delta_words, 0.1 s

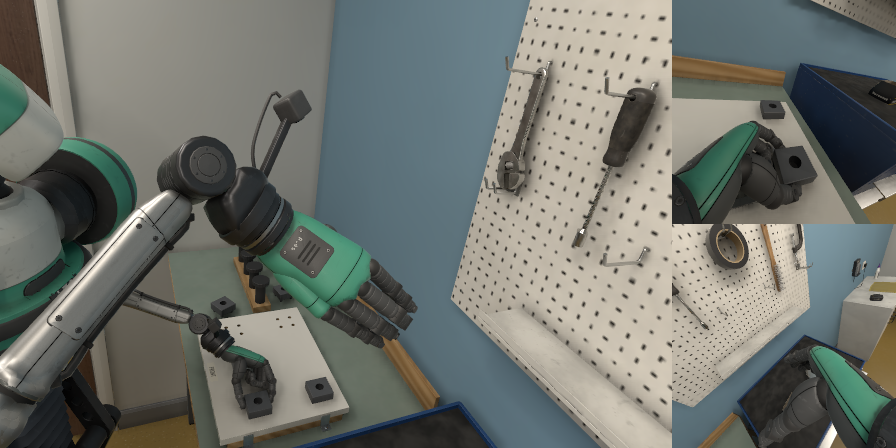R 61 277 431, 40 67 63, 77 13 -63, 96, tips 15 -12 123, 21 106 124, 4 106 125, -13 107 122, -28 104 102. L -90 840 768, 28 65 -71, -93 -1 -38, 32, tips 16 -13 125, 16 -77 125, 6 -45 63, -10 -43 56, -22 -42 50. Base. Camera 852, 5 44 90, 99 -11 0

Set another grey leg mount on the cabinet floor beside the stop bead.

R right 1 L left 2 down 1 near 2 tipaway 0 close 14t500497500i500503500m500501501r500501500l500500500 B500500500
